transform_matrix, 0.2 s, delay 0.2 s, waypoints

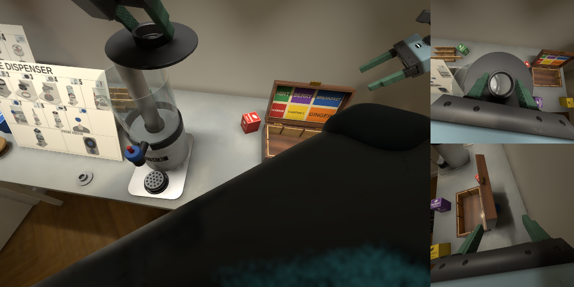R 331 -673 223, 41 50 -76, 76 -65 -1, 83. L 477 -88 421, 40 -42 -82, -73 -69 0, 57. Base. Camera 154 -34 544, 49 -27 -83, -48 -88 0
right matrix: 0.498 0.761 0.415 0.331 0.577 -0.648 0.497 -0.673 0.647 -0.008 -0.763 0.223; gripper: 0.083
left matrix: 0.562 -0.727 0.396 0.477 -0.595 -0.687 -0.417 -0.088 0.575 -0.001 -0.818 0.421; gripper: 0.057
base: 0.000 0.000 0.000

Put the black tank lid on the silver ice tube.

right matrix: 0.502 0.761 0.412 0.324 0.588 -0.649 0.482 -0.690 0.634 0.000 -0.773 0.211
left matrix: 0.582 -0.702 0.410 0.517 -0.574 -0.712 -0.404 -0.032 0.575 0.000 -0.818 0.410; gripper: 0.047
